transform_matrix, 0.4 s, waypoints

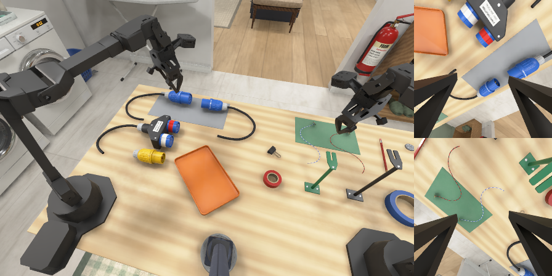R 396 -326 1005, 17 -3 -99, -69 71 -14, 66. L 444 243 1034, 10 -14 -98, 73 68 -3, 66. Camera -87 15 1461, 60 12 -79, 20 -98 0
right matrix: -0.703 -0.692 0.166 0.396 -0.705 0.708 -0.032 -0.326 -0.096 -0.140 -0.986 1.005; gripper: 0.066
left matrix: -0.674 0.732 0.096 0.444 0.718 0.681 -0.144 0.243 -0.171 -0.028 -0.985 1.034; gripper: 0.066

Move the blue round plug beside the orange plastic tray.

right matrix: -0.361 -0.901 0.239 0.393 -0.926 0.378 0.026 -0.251 -0.113 -0.212 -0.971 0.988
left matrix: -0.328 0.939 0.103 0.518 0.904 0.343 -0.255 0.190 -0.275 0.009 -0.961 0.970
